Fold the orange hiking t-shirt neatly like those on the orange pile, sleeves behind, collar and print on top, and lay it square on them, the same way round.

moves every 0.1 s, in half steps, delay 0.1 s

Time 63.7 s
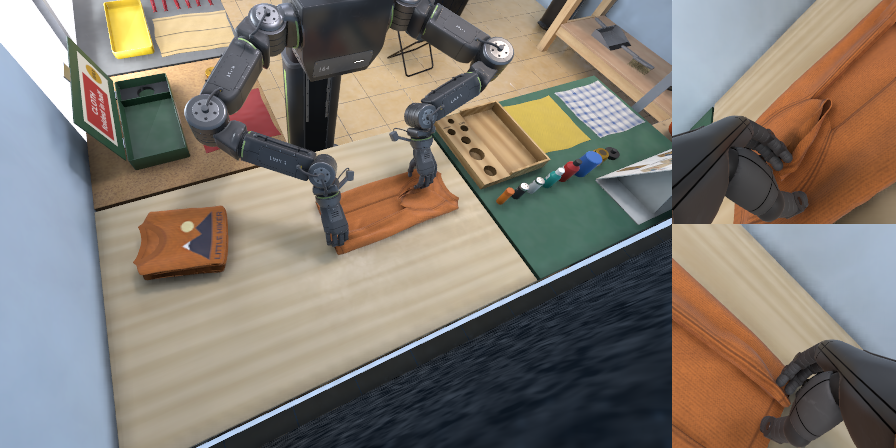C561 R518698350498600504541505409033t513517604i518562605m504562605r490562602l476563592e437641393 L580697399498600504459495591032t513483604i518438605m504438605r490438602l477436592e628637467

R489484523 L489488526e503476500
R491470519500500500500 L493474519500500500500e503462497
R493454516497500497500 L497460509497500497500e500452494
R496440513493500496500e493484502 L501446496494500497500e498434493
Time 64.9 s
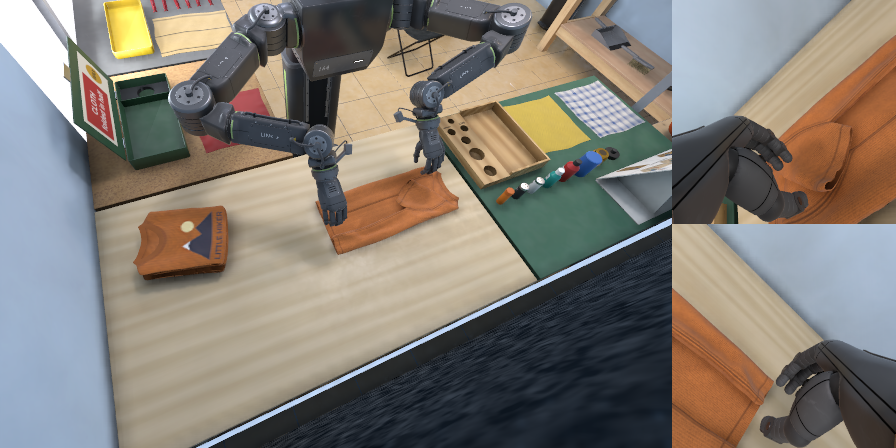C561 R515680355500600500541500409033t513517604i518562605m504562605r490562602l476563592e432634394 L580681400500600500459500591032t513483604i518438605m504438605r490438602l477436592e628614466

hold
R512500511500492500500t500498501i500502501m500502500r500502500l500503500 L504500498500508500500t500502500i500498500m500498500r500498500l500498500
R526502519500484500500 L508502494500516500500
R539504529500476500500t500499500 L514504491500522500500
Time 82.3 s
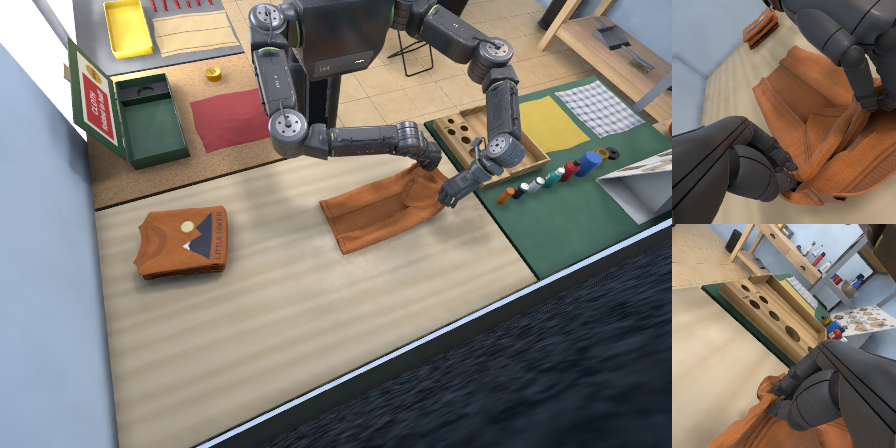C561 R584685406514599506590484540000t512532604i518543606m502541607r490538602l477540592e484646390 L597685375507600503591493541000t511464604i518454605m504454606r489460602l477458592e619630454

R466472492507500487500 L469472487503500494500
R463474490507500487500 L467472485501500493500
R463476490507500487500 L466474487501500493500
R462478488507500487500 L464474485501500493500
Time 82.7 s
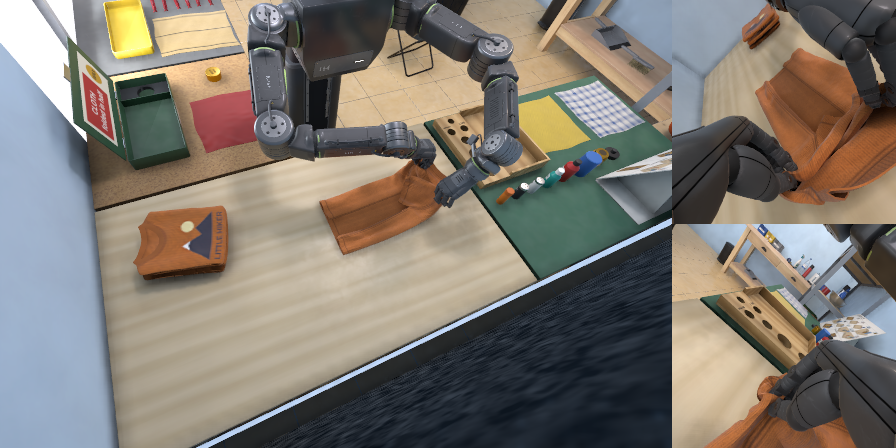C561 R579681404522597510589476539000t512532604i518543606m502541607r490538602l477540592e476646389 L592681372510599505591489541000t511464604i518454605m504453606r489460602l477458592e616626451

R462478488507500487500 L464478485503500494500
R463480487505500489500 L466480484503500494500
R464482488505500489500 L467482485503500494500
R467486488504500490500 L469484487
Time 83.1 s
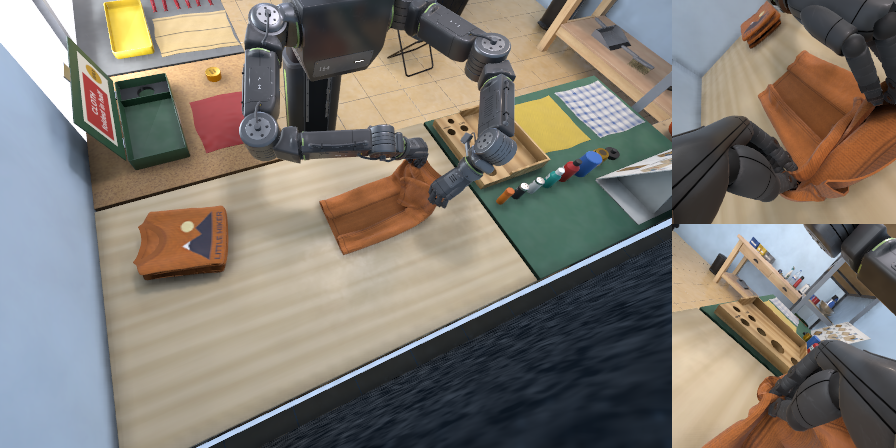C561 R573677402529595513587468538000t512532604i518544606m502541607r490538602l477540592e468648389 L586677369514599506590485540000t511464604i518454605m504453606r489460602l477458592e612623447

R470488491504500490500 L471486489501500496500
R474490492503500491500 L474490492
L483492495
R492496500
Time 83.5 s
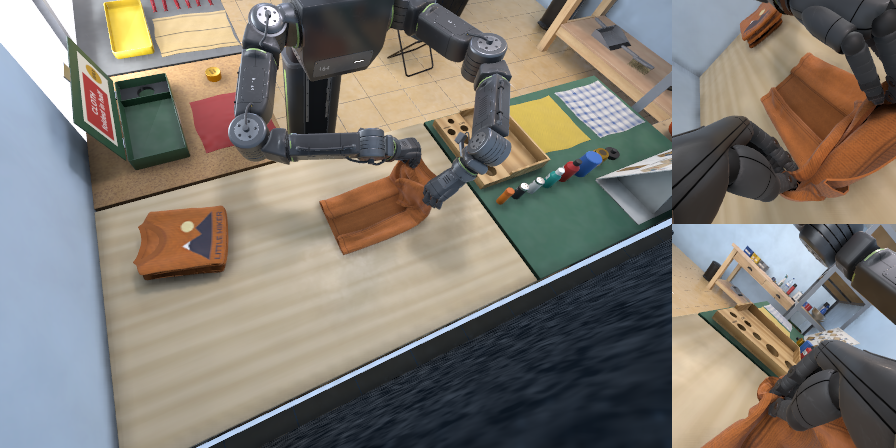C561 R568675400534593515585463537000t512532604i518544606m502541607r490538602l477540592e461650389 L582675367516598507590482540000t511464604i518454605m504453606r489460602l477458592e609622444

hold
hold
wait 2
R500500503 L502500504
hold
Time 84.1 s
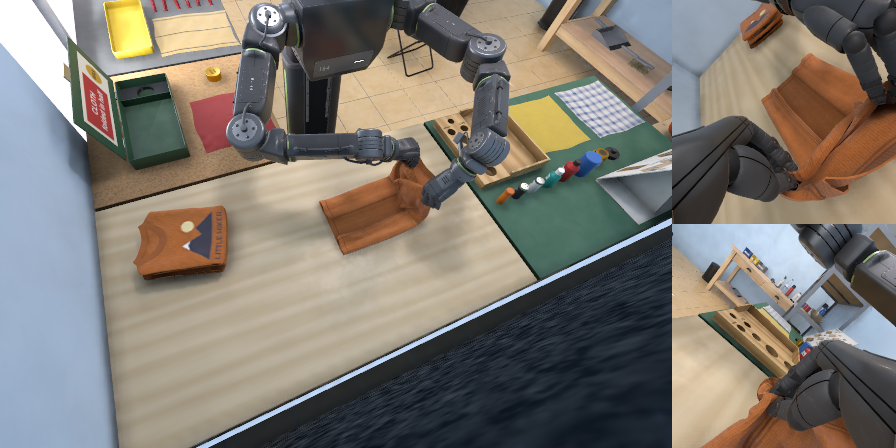C561 R568675400535593515585462537000t512532604i518544606m502541607r490538602l477540592e460650390 L581675367516598507590482540000t511464604i518454605m504453606r489460602l477458592e608622443

hold
hold
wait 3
B500499500
B500497500
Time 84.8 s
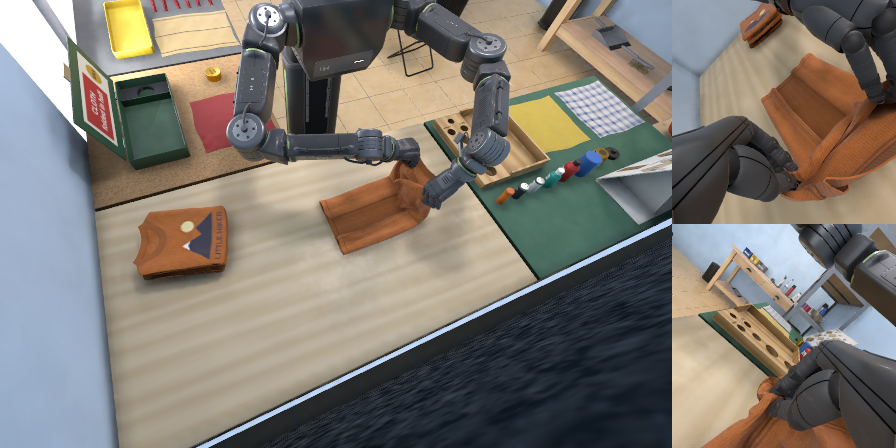C561 R568675400535593515585462537000t512532604i518544606m502541607r490538602l477540592e460650390 L581675367516598507590482540000t511464604i518454605m504453606r489460602l477458592e608622444

B500495500
R497498503 B500494500
B500493500
B500492500
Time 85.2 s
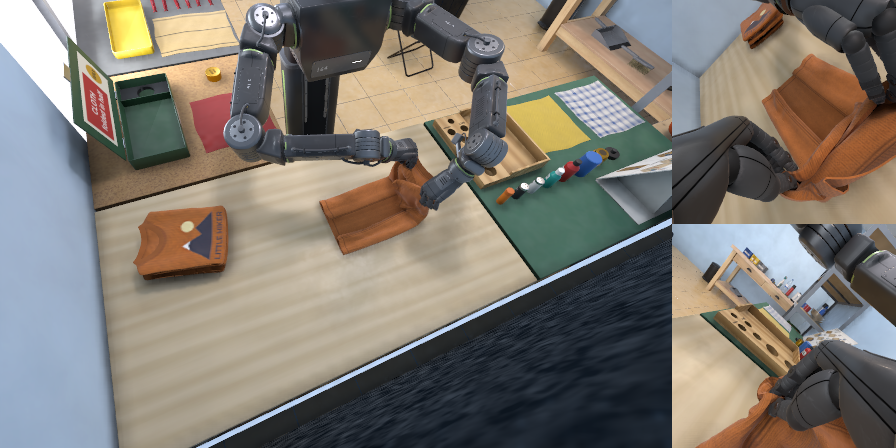C561 R566675399535593515585462537000t512532604i518544606m502541607r490538602l477540592e459650389 L579675366516598507590482540000t511464604i518454605m504453606r489460602l477458592e606622443

B500491500
B500490500
B500490500
B500489500
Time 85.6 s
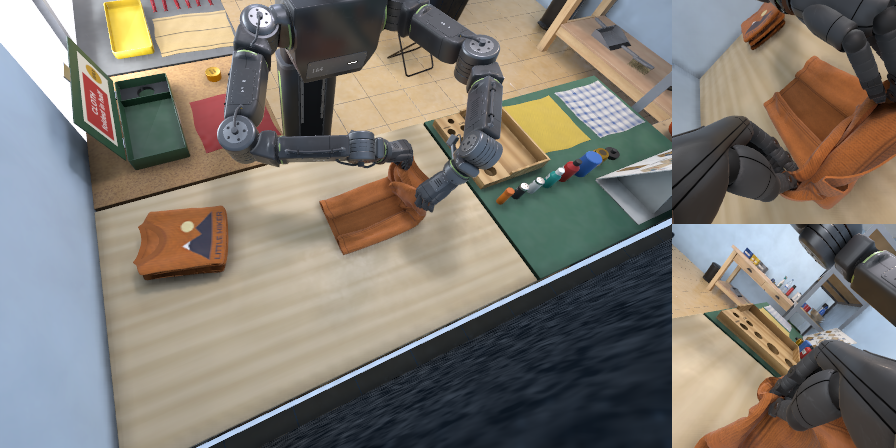C561 R562675398535593515585462537000t512532604i518544606m502541607r490538602l477540592e455650387 L576675364516598507590482540000t511464604i518454605m504453606r489460602l477458592e603622441

B500489500
B500490500
B500491500
B500491500
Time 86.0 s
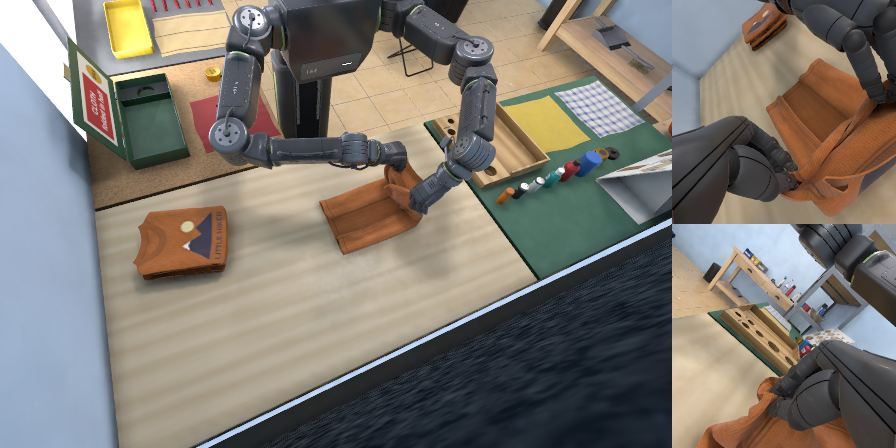C561 R558675396535593515585462537000t512532604i518544606m502541607r490538602l477540592e451650386 L572675363516598507590482540000t511464604i518454605m504453606r489460602l477458592e599622440

B500492500
B500493500
B500495500
B500496500
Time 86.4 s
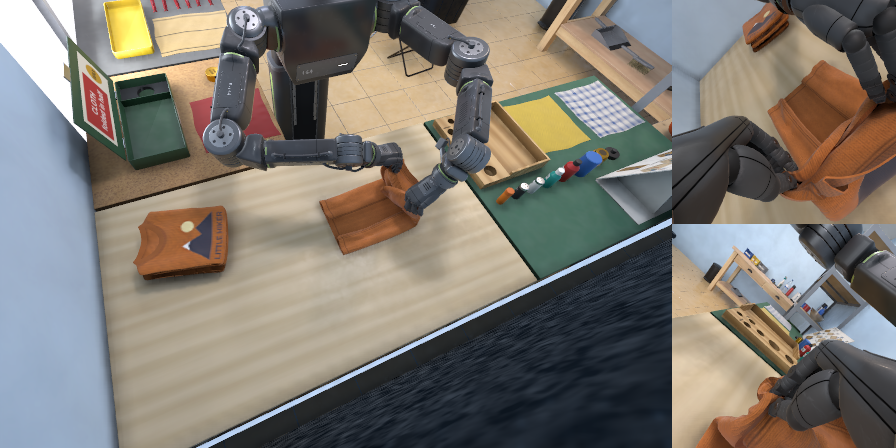C561 R555675395535593515585462537000t512532604i518544606m502541607r490538602l477540592e448650384 L569675361516598507590482540000t511464604i518454605m504453606r489460602l477458592e596622438

hold
hold
hold
hold
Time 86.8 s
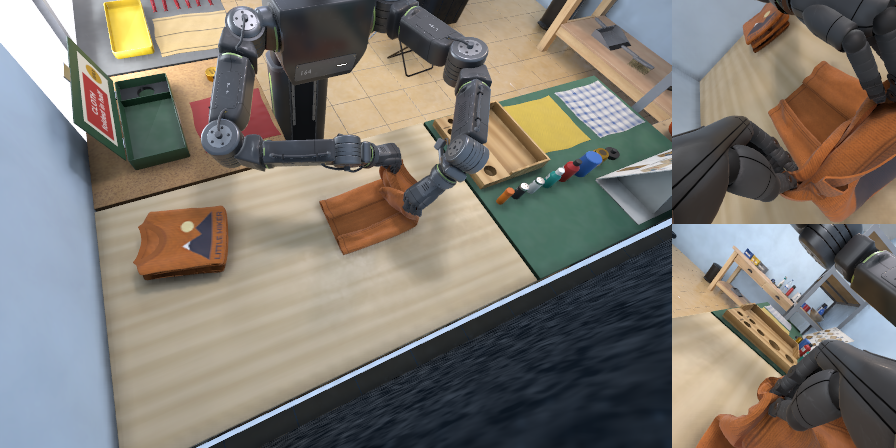C561 R554675394535593515585462537000t512532604i518544606m502541607r490538602l477540592e447650384 L568675361516598507590482540000t511464604i518454605m504453606r489460602l477458592e595622438

hold
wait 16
Le494492497
hold
R499498501 L497496503e491482495
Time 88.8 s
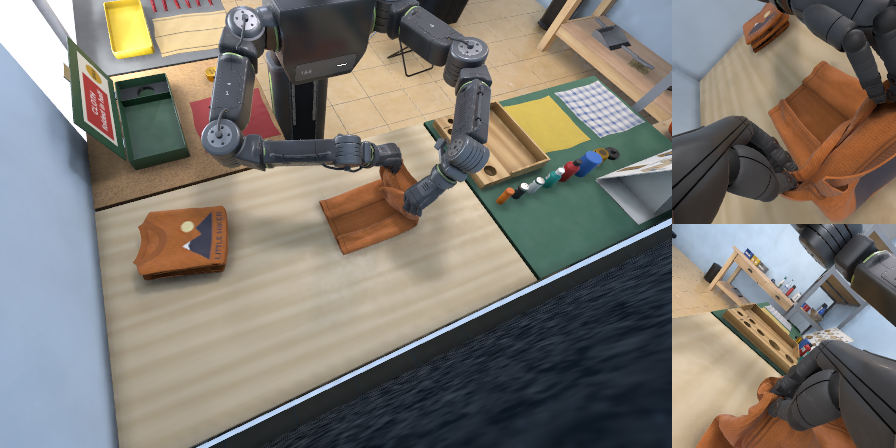C561 R554675394535593515585462537000t512532604i518544606m502541607r490538602l477540592e447650384 L568675361516598507590482540000t511464604i518454605m504453606r489460602l477458592e595621438

R494494500 L494492500e489482495
R491488497501498499500 L490488499500498500500
R484484496 L487484496
R483484495501498496500 L483484495500496500500
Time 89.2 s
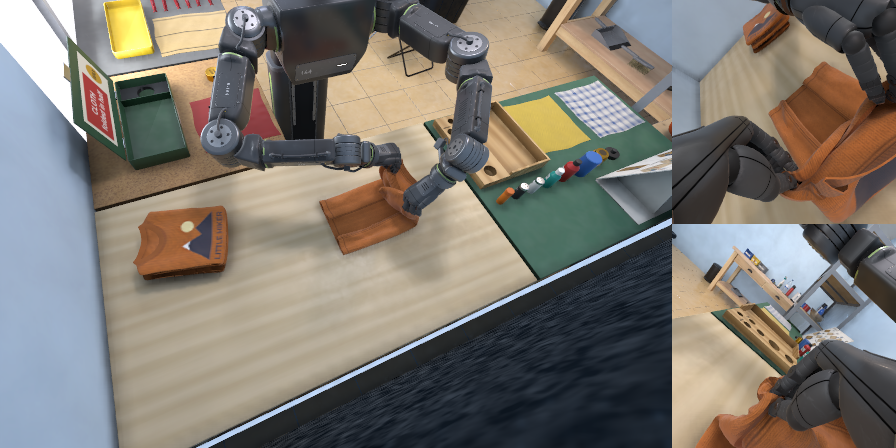C561 R554675394535593515585462537000t512532604i518544606m502541607r490538602l477540592e447650384 L568675361516598507590482540000t511464604i518454605m504453606r489460602l477458592e594618437

R479484493501500496500 L481484493
R477484492503500494500 L477484492500496500500
R473486491503500494500 L473486491
R471490489503500494500 L471488489499496501500
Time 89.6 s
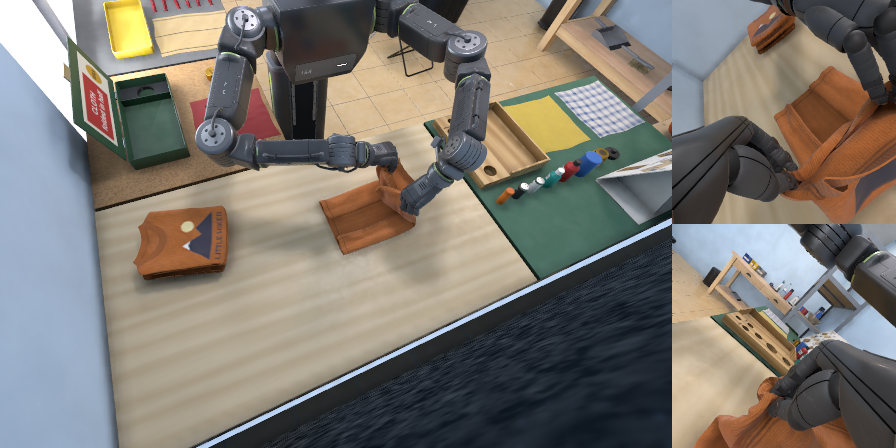C561 R551672393537592516583460538000t512532604i518544606m502541607r490538602l477540592e443650384 L564672359516598508589482542000t511464604i518454605m504453606r489460602l477458592e592617436

R467494488503500494500 L469492487499496501500
R466498487504500493500 L466496487499494499500
R461504485504500493500 L461502485500494497500
R459510483504500493500 L459508483501494496500
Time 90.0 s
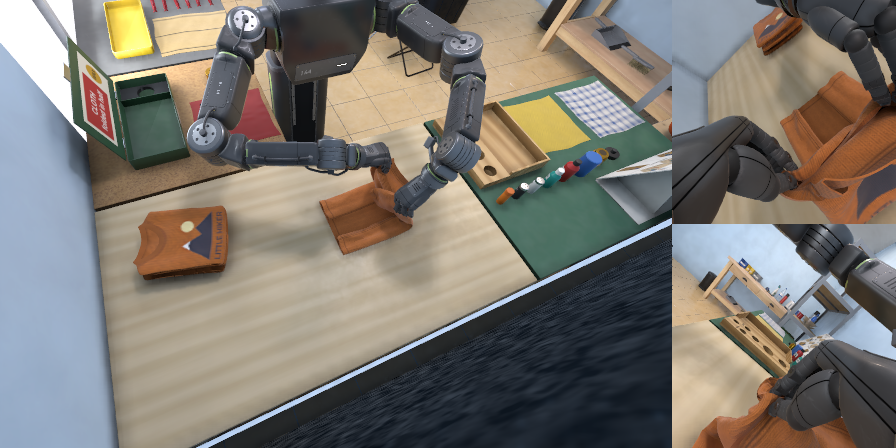C561 R546670390540590518582456537000t512532604i518544606m502541607r490538602l477540592e438651386 L559670357515598508588483544000t511464604i518454605m504453606r489460602l477458592e588617434

R454514481503500491500 L456512483501494496500
R453516480504500490500 L454516481501494496500
R453520480504500490500 L453520483
R453522480505500491500 L454522481501494499500
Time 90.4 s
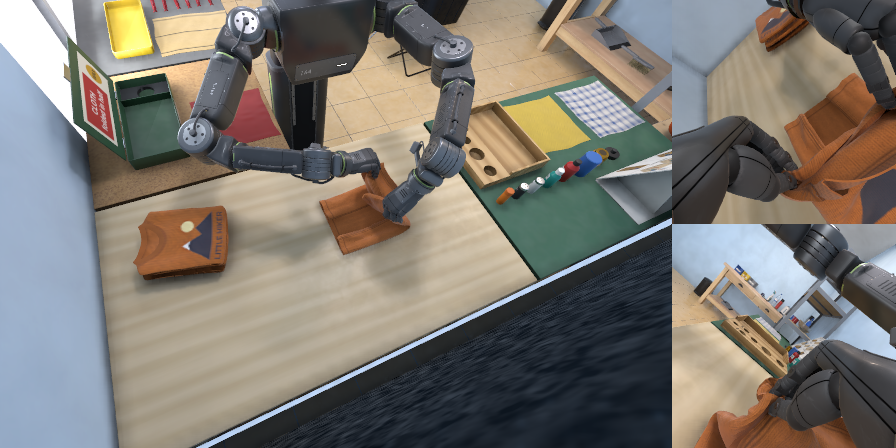C561 R538672387545587520580451536000t512533604i518544606m502541607r490538602l477540592e431654389 L552672353517598510586480547000t511464604i518454605m504453606r489460602l477458592e582618430

R453528480504500493500e465514519 L454526481500494500500
R454532481504500493500 L454528481499494499500
R457534481503500494500 L457534484499494499500
R460534484503500494500 L459534485499494499500
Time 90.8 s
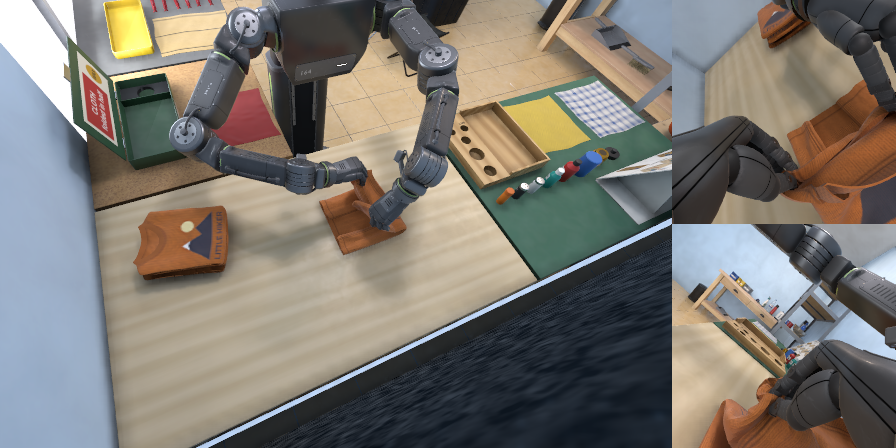C561 R530677383549584522577446534000t512533604i518544606m502541607r490538602l477540592e424657392 L544677350518598511584479550000t511464604i518454605m504453606r489460602l477458592e573622427

R464534485503500494500 L463534487499494501500
R466534487503500494500 L466532490
R470532488501500496500 L470530491500496500500
R473530491501500496500i497478489 L474528492
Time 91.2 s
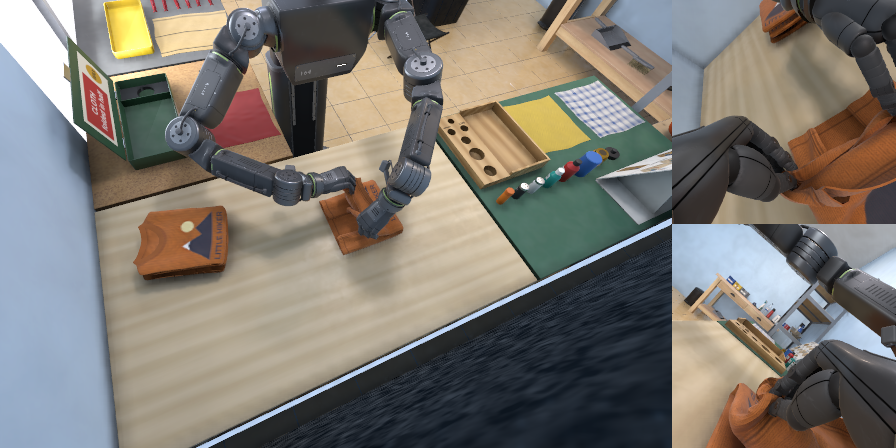C561 R524683380552582524575443533000t512533604i518544606m502541607r490538602l477540592e420660396 L538683347517598511582479553000t511464604i518454605m504453606r489460602l477458592e565626424

R477526492501500496500 L477526492
R479524493501500496500 L480524495499498499500
R481522493 L483522498e422532498
R486520495500500497500 L484520502499498501500e417528501
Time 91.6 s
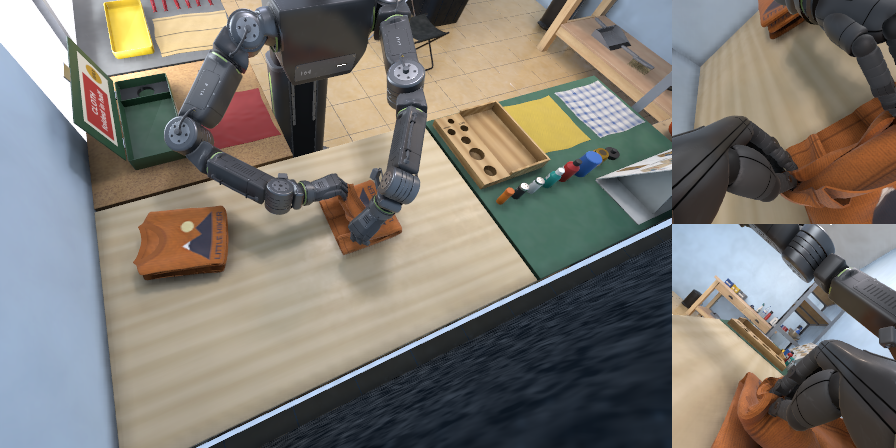C561 R520688378555580524573440533000t512533604i518544606m502541607r490538602l477540592e418663398 L533688345517598512582479554000t511464604i518454605m504453606r489460602l477458592e555631423

R487518496500500497500 L483524512501498501500e438524502
R490514499 L488518510500498500500e479514499
R494508500501500499500 L496506504e504504501
R499504501 Le508500500
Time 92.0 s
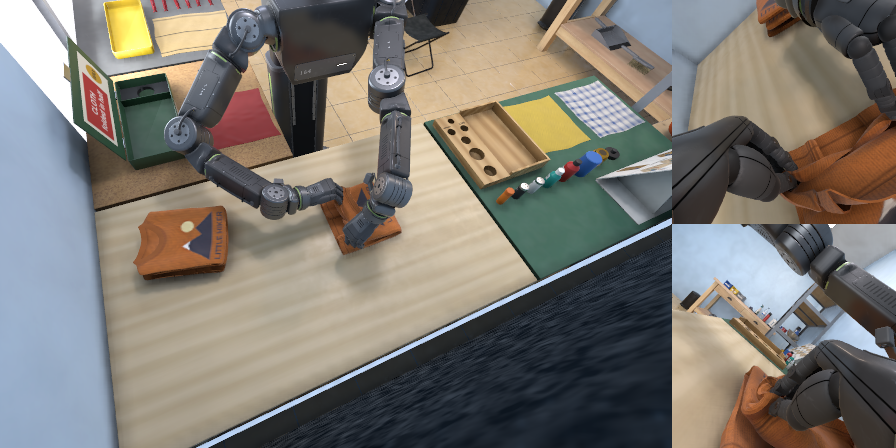C561 R517691377556579525572439532000t512533604i518544606m502542607r490538602l477540592e418664400 L530691344517598512581479555000t511464604i518454605m504453606r489460602l477458592e545635423

L503496503
hold
R500500503
hold
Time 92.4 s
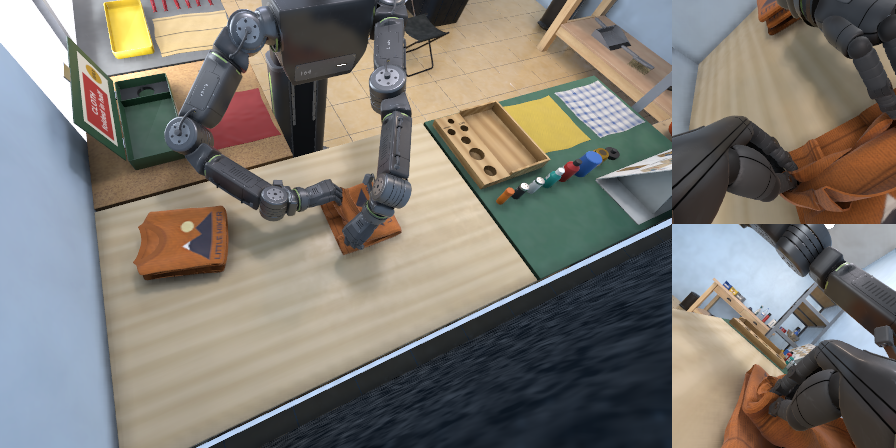C561 R517692377556579525572438532000t512533604i518544606m502542607r490538602l477540592e418664400 L530692344517598511581479555000t511464604i518454605m504453606r489460602l477458592e546635423

L502498507
L502498507500500500500
R503498503
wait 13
R499500501499498501500t505531483i497479490m503488493l499500500 L499498504497500503500t506470483m500510495e490506502
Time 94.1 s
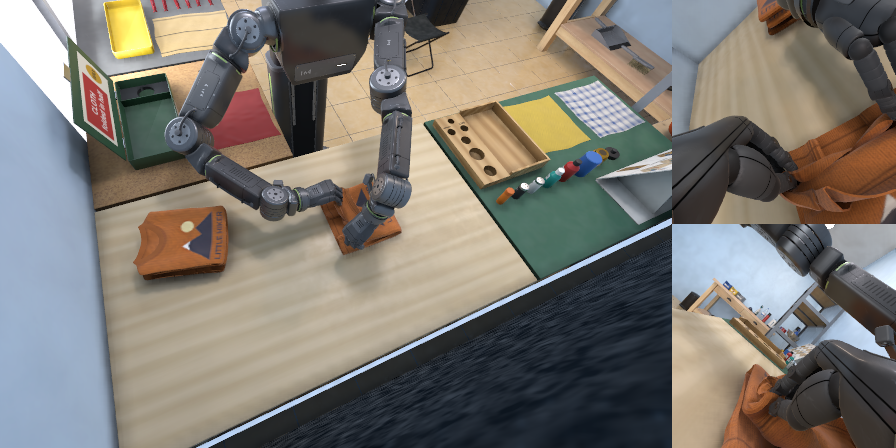C561 R517692377556579525572438532000t512533604i518544606m502542607r490538602l477540592e418664400 L531692344517598511581479555000t511464604i518454605m504453606r489460602l477458592e547635423

R496502502499498504500t504519491i498489495m502497496r499507501l498507501 L497500503496500507500t505482491i499509496m500503497r499494501l499495501e492510500
R494502500496498507500t502498499i499508500m501512499r498521502l498518501 L494502500495500509500t503505499i500493499m500491499r499482502l498485501e516502501
R493500499496500510500t501483501i500518500m501518500r499525501l500523500 L494502500493500510500t502520501i500486500m500487500r500481500l500478500e552496500
R494498497495500511500t501480501i500517499m501519498r500516500l501516499 L496500502493498510500t502523501i500483500m500487500l501484499
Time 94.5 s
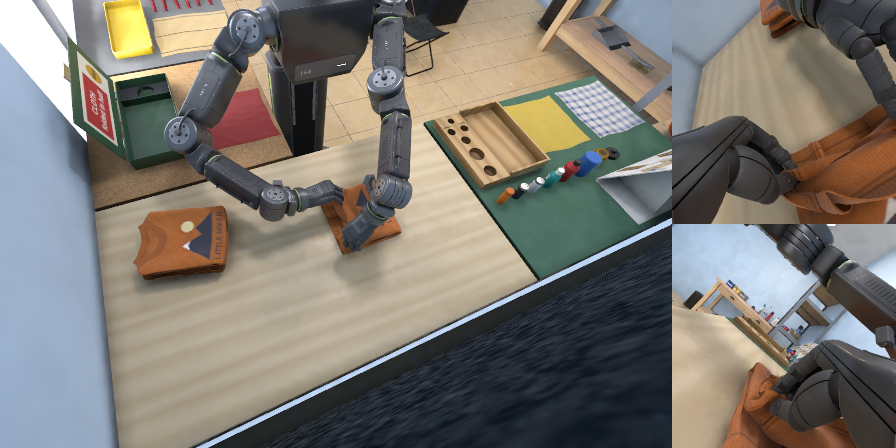C561 R516692377554580525573441533003t512532603i517549606m503548606r488551604l475551593e418664400 L530692343514599510582483555003t512465603i518450605m504448605r488449604l475449593e546636423

R496498499493500513500t500483500i500515498r502506498 L496498504493496510500t500519501i500487500m500490500r501493498
R494498500492500517500t500493500i500506499m501506499r501503498l501505499 L494498503493494510500t500507500i500494500r500495499l501496499
R494498500491500521500t500499500i500501500 L493500504492494512500i500499500r500496500
R493498499489500523500 L492500503492494512500
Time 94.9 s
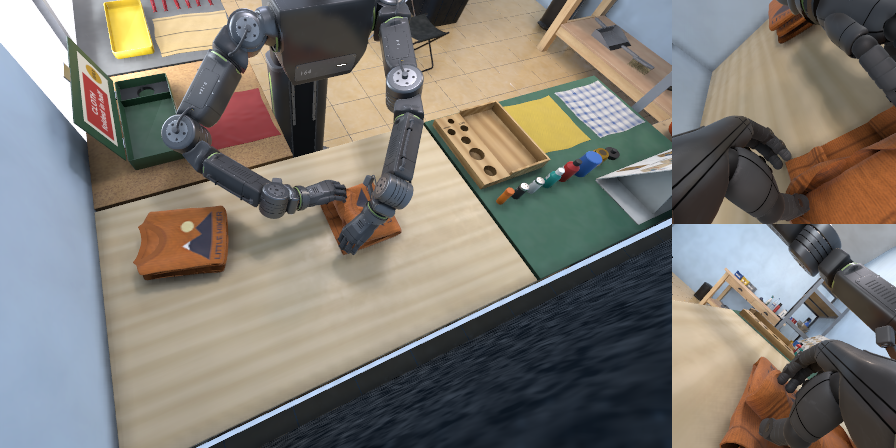C561 R515692376547586521578448535038t512514604i517565605m504564605r489563602l476565592e417661398 L529693342508599506581490558037t513486604i518435605m504436605r489438602l477436592e557634423

R491500497488500524500 L490498502492494512500l500499500e528514505
R487500496487500529500 L487498499492492512500
R483502495485500530500 L482500496490490513500
R479502493485500533500 L479500493488486513500
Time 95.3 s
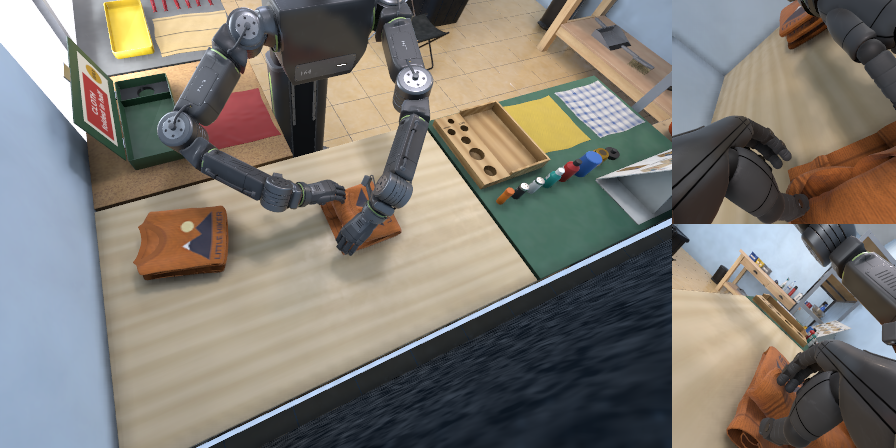C561 R513693375536592516584461538036t512515604i517564605m504564605r489564602l477566592e417657396 L527693342502600503579497561037t513486604i518436605m504436605r489436602l477434592e563635424

R476502491485500533500 L474500492488484513500e514522505
R473502491485500533500 L470498491488484513500
R470500488485500533500 L467498491488482513500
R470500488487500529500 L467498491486482514500
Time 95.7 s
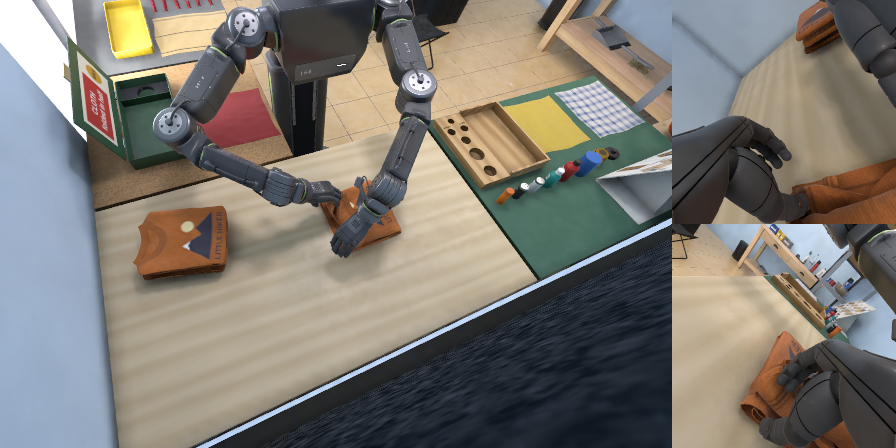C561 R508694373515599507590483541036t512515604i517563605m504564605r489564602l477566592e417652394 L521693339494600495573508568037t513486604i518436605m504436605r489436602l477434592e566638425

R470498488488500524500 L467498491486482514500
R470496488491500521500 L467498491486482514500e500518503
R467494488491502519500 L467496491486482512500e497516503
R470488488495504514500 L470492491488482510500
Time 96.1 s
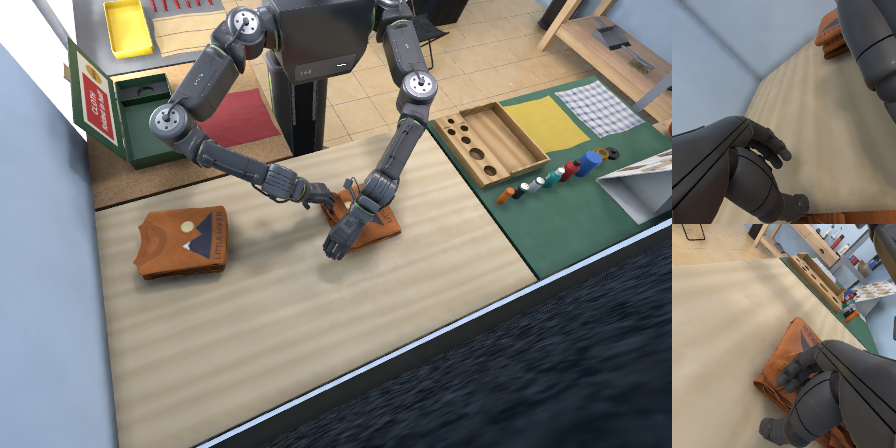C561 R502694370501600500591499541036t512515604i517563605m504564605r489564602l477566592e417649393 L516693337488598486564518574037t513486604i518436605m504436605r489436602l477434592e567639426

R471482489496508510500 L472484492489482509500
R476466491497516506500 L479470496492484506500e500488497
R480452495499524501500 L487456499496484502500e503482497
R489442497500532500500 L499444504501482499500e510476498
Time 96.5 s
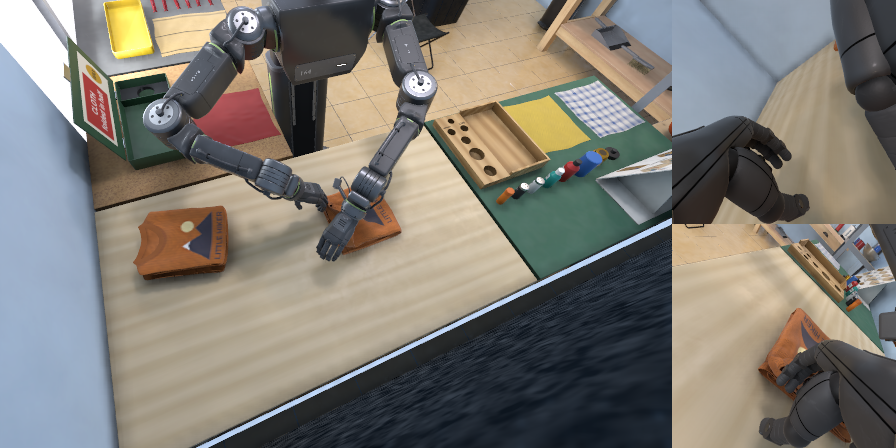C561 R497690368495600498593505536036t512515604i517563605m504564605r489564602l477566592e414646393 L511690335485597480556525579037t513486604i518436605m504436605r489436602l477434592e567639426

R493438499501536496500 L512438508506482497500e516476501
R499442501501538493500 L520442511508484494500e516476501
R504452504501536490500 L524452512508486494500e514478500
R504470504501524493500e485486507 L517468511507490496500
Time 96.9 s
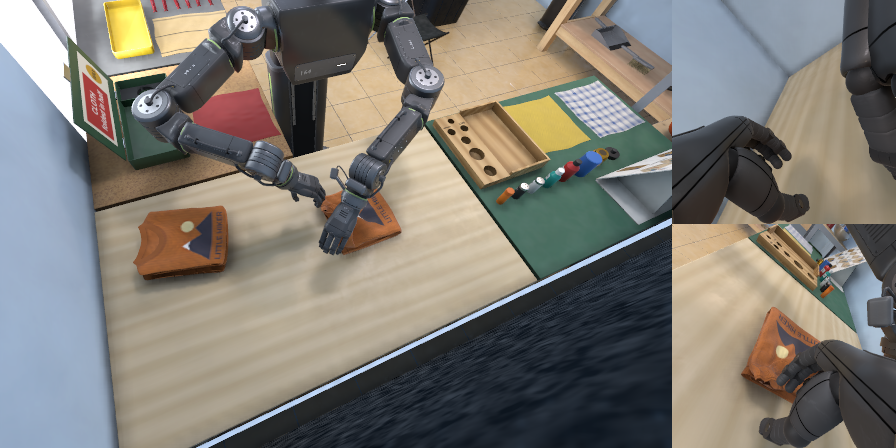C561 R496681367497600499599503516036t512515604i517563605m504564605r489564602l477566592e409642395 L513681336489598481548522585037t513486604i518436605m504436605r489436602l477434592e569635426

hold
hold
hold
hold
R502498504500500500500
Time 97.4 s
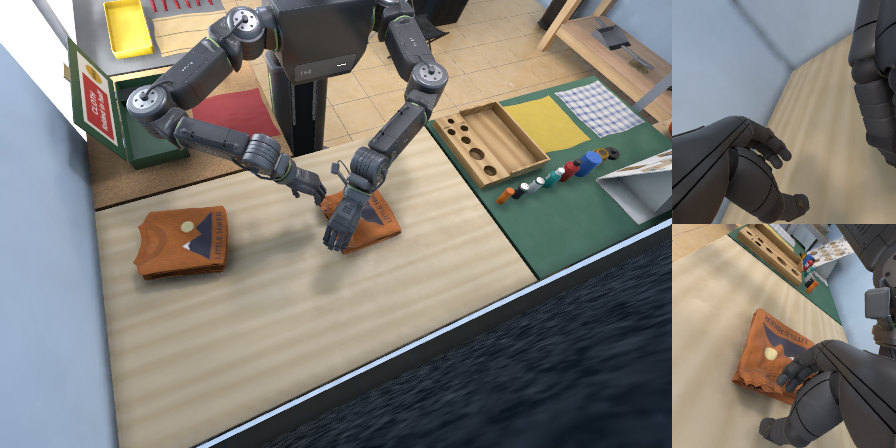C561 R496678368500600500600500508036t512515604i517563605m504564605r489564602l477566592e407640396 L514678336491598483545519587037t513486604i518436605m504436605r489436602l477434592e571632426

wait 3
R497496506500508500500
R495492509500516500500
R490488510500524500500
R488484513500528500500
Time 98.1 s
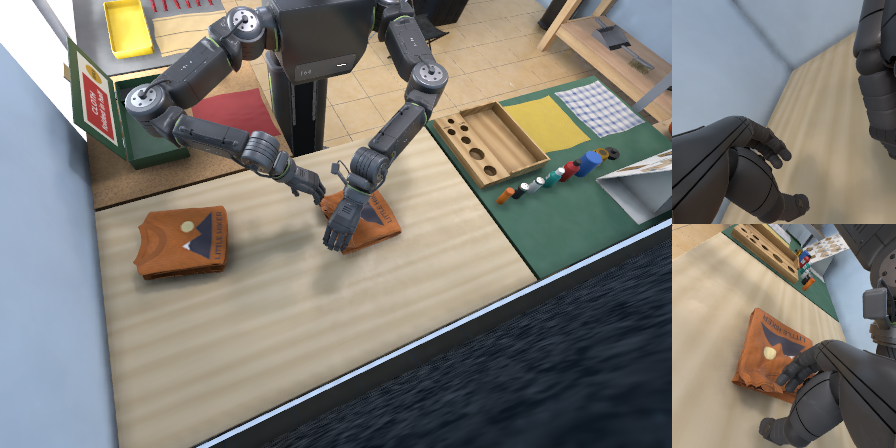C561 R496677368500600500600500502036t512515604i517563605m504564605r489564602l477566592e406639397 L514678336491598483545519587037t513486604i518436605m504436605r489436602l477434592e571632426

R486482514500534500500
R486480517500538500500
R486480517500540500500
R483478517500542500500
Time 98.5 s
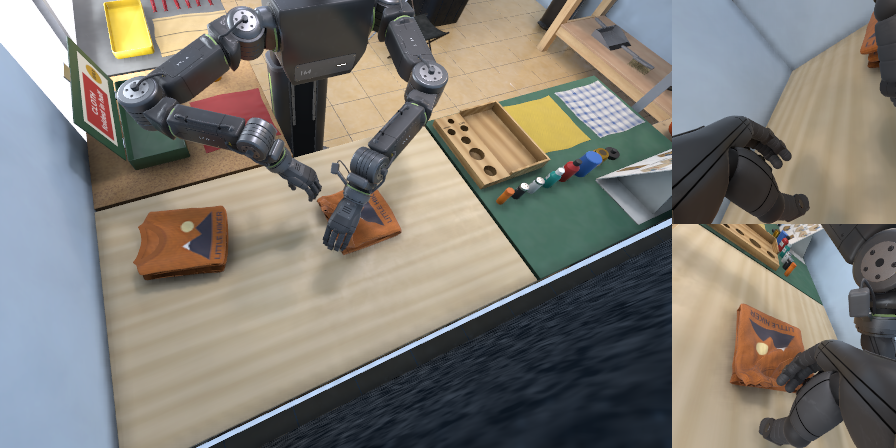C561 R493675370500600500598500482036t512515604i517563605m504564605r489564602l477566592e402637400 L514678336491598483545519587037t513486604i518436605m504436605r489436602l477434592e571632426

R483478517500544500500
R482478519500546500500
R482478519500546500500
R482478519500546500500
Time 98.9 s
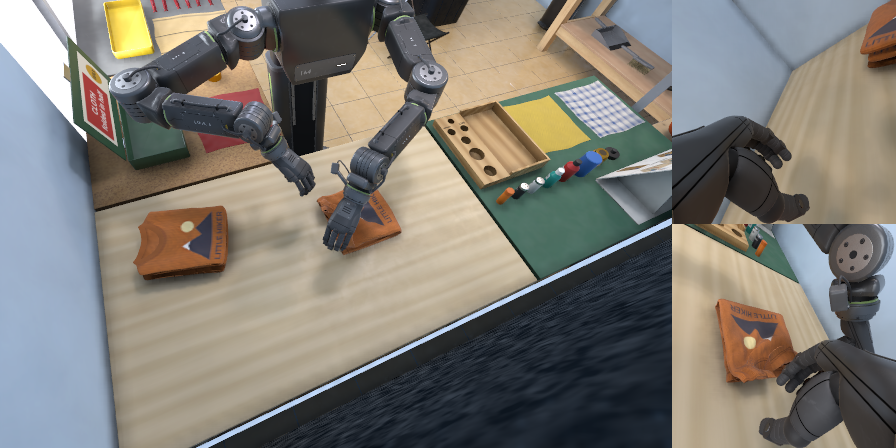C561 R491672372500600500592500461036t512515604i517563605m504564605r489564602l477566592e398635403 L514678336491598483545519587037t513486604i518436605m504436605r489436602l477434592e571632426

R483478517500544500500
R485480519500542500500
R486482517500538500500
R488482516500534500500
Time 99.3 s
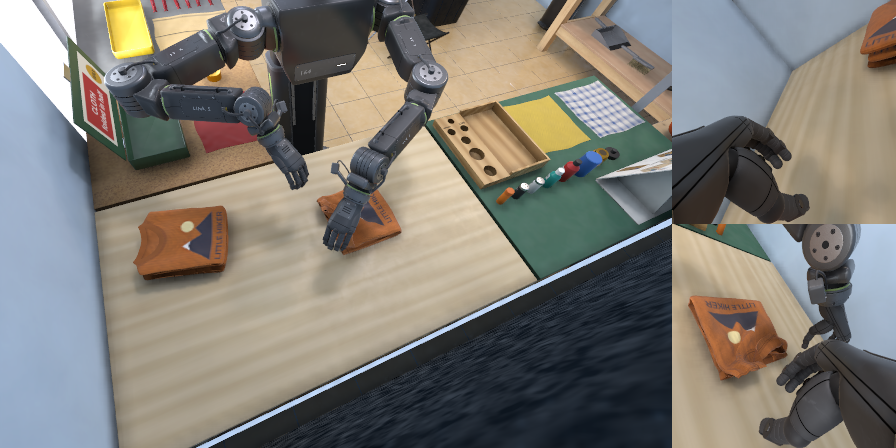C561 R488668375500600500579500438036t512515604i517563605m504564605r489564602l477566592e396633405 L514678336491598483545519587037t513486604i518436605m504436605r489436602l477434592e571632426

R489484512500530500500
R490486510500524500500
R495492509500516500500
hold
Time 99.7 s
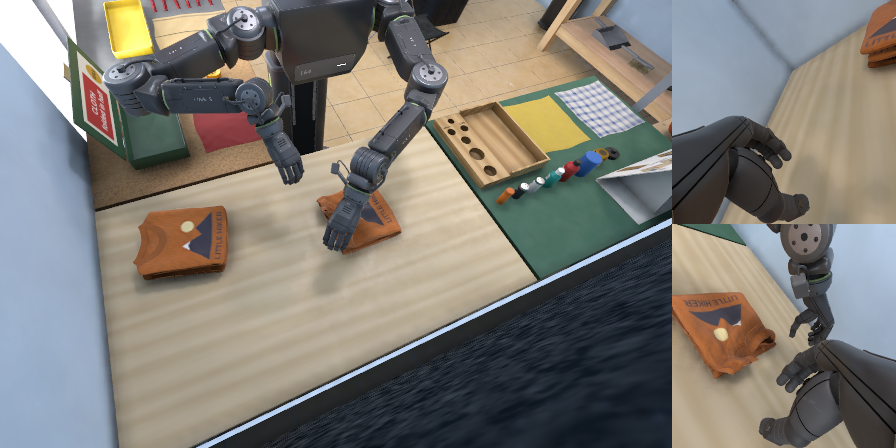C561 R485666377500600500565500424036t512515604i517563605m504564605r489564602l477566592e396632406 L514678336491598483545519587037t513486604i518436605m504436605r489436602l477434592e571632426

hold
hold
hold
R489498497501502501500
R476496491503504503500
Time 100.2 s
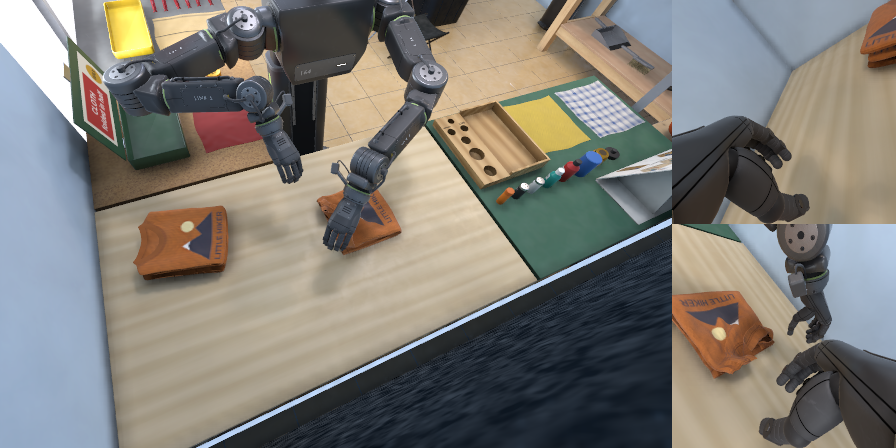C561 R485665377500600500563500423036t512515604i517563605m504564605r489564602l477566592e396632406 L514678336491598483545519587037t513486604i518436605m504436605r489436602l477434592e571632426

R463496487504506504500
R456496486504508504500
R450498486504510504500
R444498486506512506500
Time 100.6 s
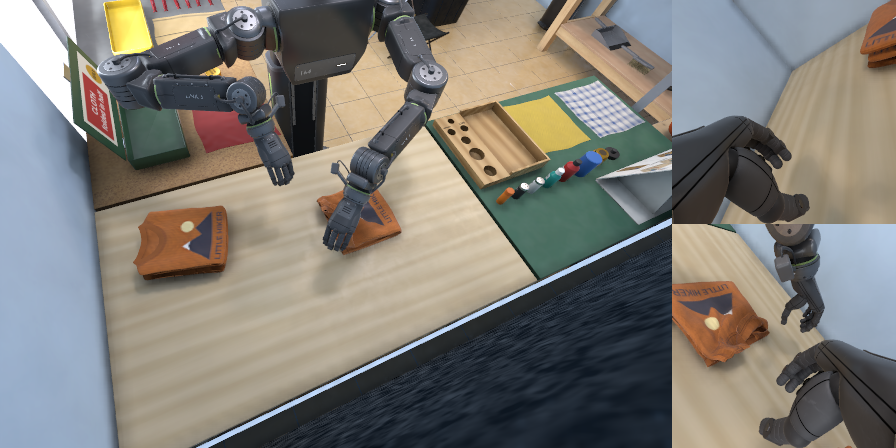C561 R479665375498600503560503420036t512515604i517563605m504564605r489564602l477566592e393630409 L514678336491598483545519587037t513486604i518436605m504436605r489436602l477434592e571632426

R440498487506514506500
R437496487506516506500
R433496489506518506500
R432496490507520504500
